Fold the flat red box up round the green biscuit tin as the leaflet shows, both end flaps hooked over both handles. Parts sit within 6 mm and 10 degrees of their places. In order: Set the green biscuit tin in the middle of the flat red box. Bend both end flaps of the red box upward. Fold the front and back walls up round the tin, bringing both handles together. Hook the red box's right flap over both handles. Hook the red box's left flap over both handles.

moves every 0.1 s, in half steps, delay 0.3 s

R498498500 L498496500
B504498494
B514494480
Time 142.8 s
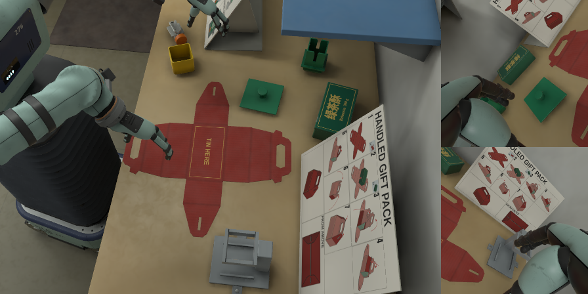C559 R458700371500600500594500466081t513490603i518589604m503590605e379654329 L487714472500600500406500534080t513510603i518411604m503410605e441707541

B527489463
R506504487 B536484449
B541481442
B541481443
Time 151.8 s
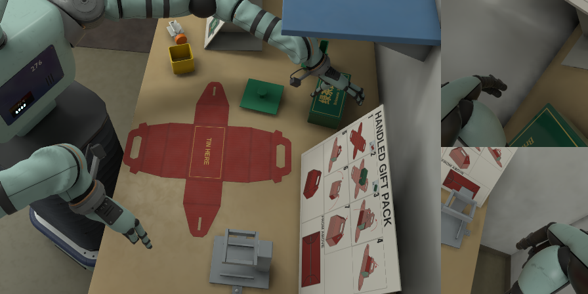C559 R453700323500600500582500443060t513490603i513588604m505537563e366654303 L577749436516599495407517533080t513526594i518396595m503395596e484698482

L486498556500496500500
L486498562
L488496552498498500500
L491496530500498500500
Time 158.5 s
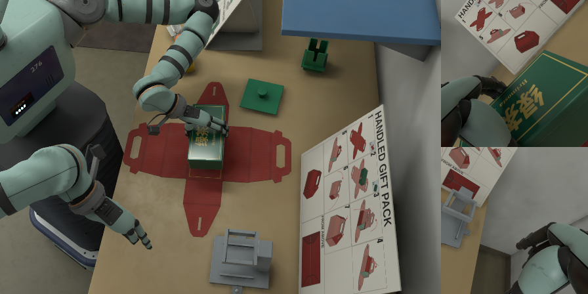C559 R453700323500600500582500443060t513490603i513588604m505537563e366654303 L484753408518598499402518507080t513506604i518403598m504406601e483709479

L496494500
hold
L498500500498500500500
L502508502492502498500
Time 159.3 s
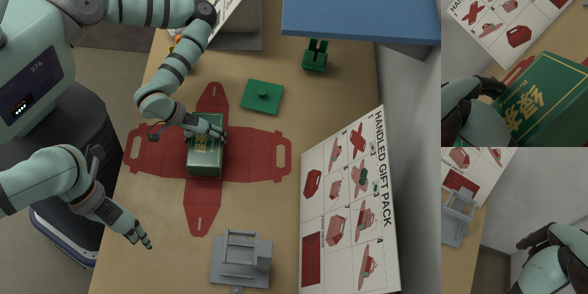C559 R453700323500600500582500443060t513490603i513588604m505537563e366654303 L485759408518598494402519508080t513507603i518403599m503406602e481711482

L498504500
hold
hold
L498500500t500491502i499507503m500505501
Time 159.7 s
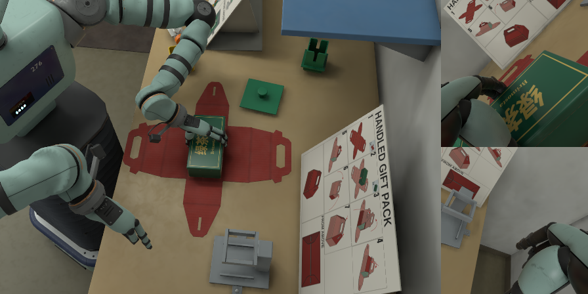C559 R453700323500600500582500443060t513490603i513588604m505537563e366654303 L485762408518598493402519509080t513507603i518403598m503406602e481712482

Lt499500500i500500501m500501500
Lt500501500i500499499m500499499
Lt500501500i500499499m500498499
Lt500501500i500499498m500498498
Lt501501500i500498498m500498498
Lt501507497i500492494m500491494
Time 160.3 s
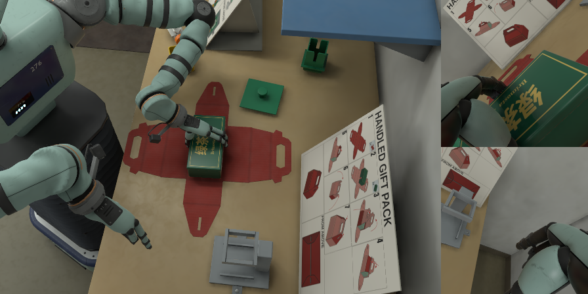C559 R453700323500600500582500443060t513490603i513588604m505537563e366654303 L485762408518598493402518509080t513511603i518400597m503404601e481713482

Lt500516491i500490493m500487491
Lt501518487i500492495m500488492
Lt500512491m500495497
Lt498502498m500501501
Lt499497502m500504503
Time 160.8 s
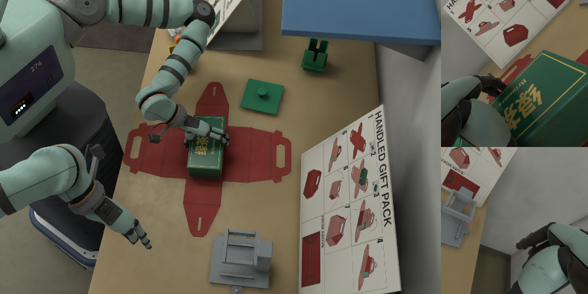C559 R453700323500600500582500443060t513490603i513588604m505537563e366654303 L485762408518598493402519509080t513522598i518392591m503394594e481713482

Li500501500m500504503
Li500502501
Li500503503
Li500504503m500501501
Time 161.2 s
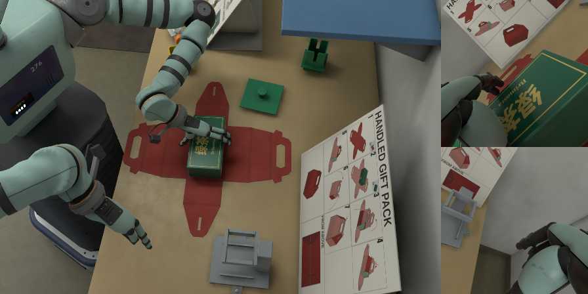C559 R453700323500600500582500443060t513490603i513588604m505537563e366654303 L485762408518598493402519509080t512527593i518390590m503393594e481713482

Li500504504
hold
hold
hold
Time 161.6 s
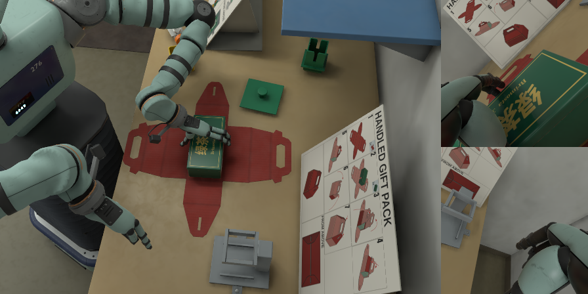C559 R453700323500600500582500443060t513490603i513588604m505537563e366654303 L485762408518598493402519509080t513526594i518393592m503395595e481713482

Li500501500
hold
L496492502
L496482502
L498468500
L498456500
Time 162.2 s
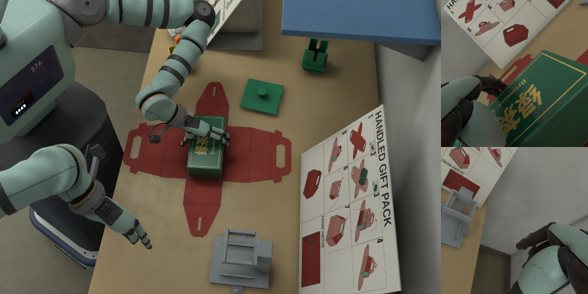C559 R453700323500600500582500443060t513490603i513588604m505537563e366654303 L485762408518598493402519509080t513526594i518396595m503395596e481713482

L498446500e510468496
L498440500
L498452500
L498476502
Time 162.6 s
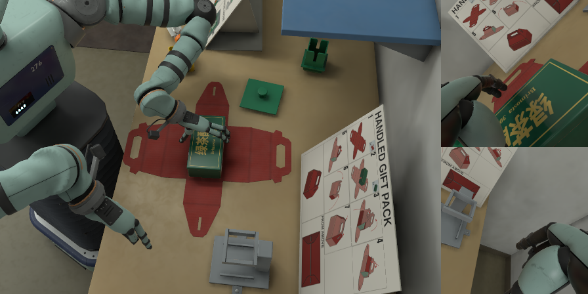C559 R453700323500600500582500443060t513490603i513588604m505537563e366654303 L485755408518598493402519509080t513526594i518396594m503395596e482708482

hold
hold
hold
hold
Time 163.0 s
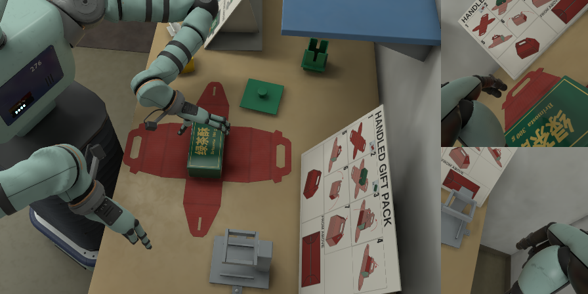C559 R453700323500600500582500443060t513490603i513588604m505537563e366654303 L485747408518598493402519509080t513526594i518396594m503395596e483704482

hold
L498498500
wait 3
L498496502t500499501i500500501m500501500
Lt500496503i498504504m500513503
Lt502492506i496509507m500547497
Lt501488507i496513508m501560480
Lt500488507i497512506m502551468
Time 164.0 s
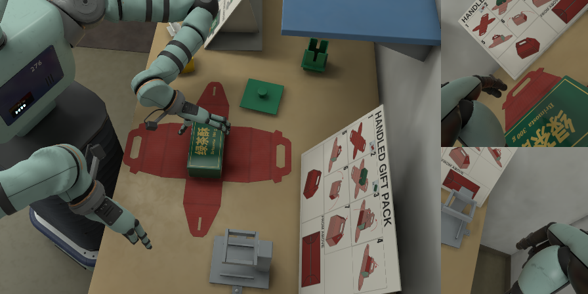C559 R453700323500600500582500443060t513490603i513588604m505537563e366654303 L485747408518598493402519509080t513525595i518396595m503398596e483704482

Lt501491504
Lm501508485
Lt499498501
Lm500501495
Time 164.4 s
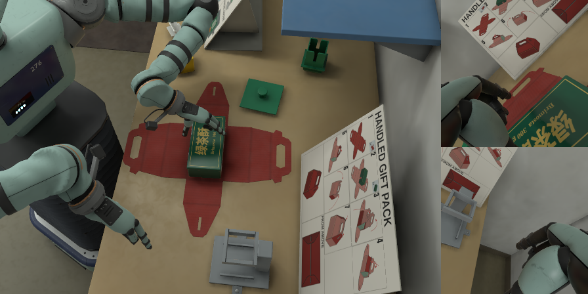C559 R453700323500600500582500443060t513490603i513588604m505537563e366654303 L485747408518598493402519509064t514512603i513410603m505461571e483704482

Lm500501496 B500496503
B501484510
B502469520
B503457529
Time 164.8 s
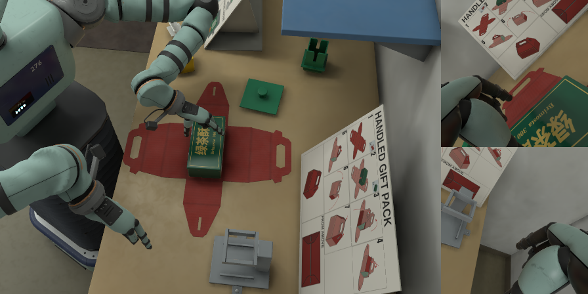C559 R453700323500600500583500444060t513490603i513588604m505537563e366654302 L485747409518598493402519509061t513510603i513411604m505463564e483704482

B503451533
B503451532
B502458527
B501472519
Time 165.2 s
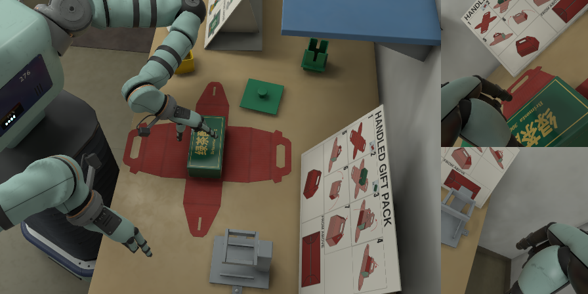C559 R452700315500600500587500450060t513490603i513588604m505537563e367655287 L477747403519598495402519501060t513510603i513411604m505463562e470704476

B500488508
L505500513
hold
hold
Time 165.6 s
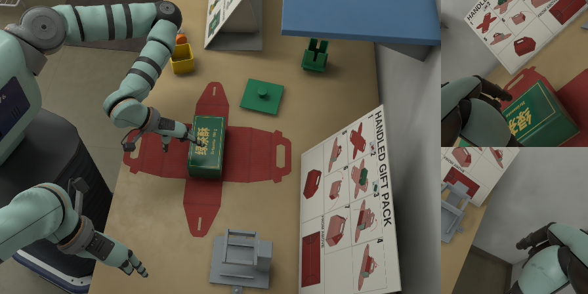C559 R452701309500600501590500456060t513490603i513588604m505537563e370654278 L471747398519598496402519495060t513510603i513411604m505463562e459704472

hold
hold
hold
hold
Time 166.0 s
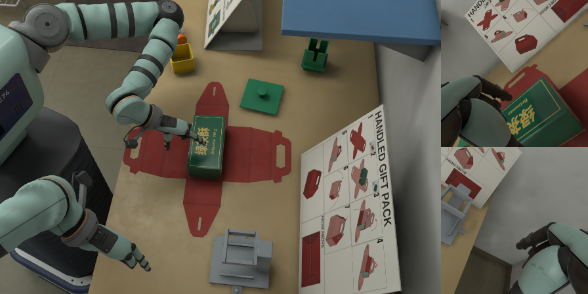C559 R452700310500600500589500455060t513490603i513588604m505537563e369654278 L472747399519598496402519495060t513510603i513411604m505463562e460704472

hold
R498498504
R499502508506502501500
R500508522516504502500e508506501
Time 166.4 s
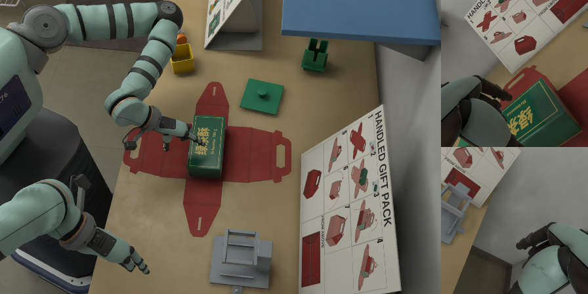C559 R452700310500600500589500455060t513490603i513588604m505537563e369654278 L472747399519598496402519495060t513510603i513411604m505463562e460704472

R502514538528506501500e510508501
R504520555540510502500e514512502
R504522571552516506500e518516502
R504522587565522509500e522522502
